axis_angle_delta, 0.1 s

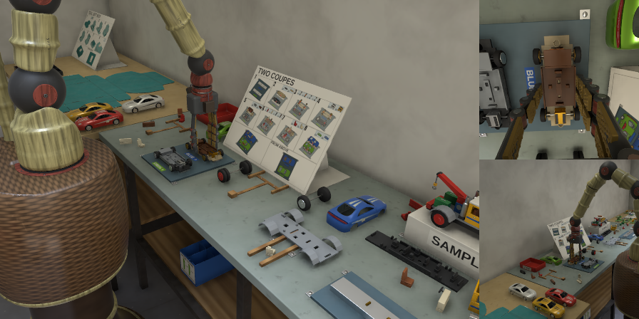R 507 24 40, 0 0 -100, 100 1 0, 54. Base. Camera -158 -1096 647, 52 72 -46, 81 -58 1

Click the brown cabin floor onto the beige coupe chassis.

position: -0.2 -0.1 -1.5; rotation: -0.43 0.85 0.30 0.1; gripper: 3.5
base: 0.0 0.0 0.0
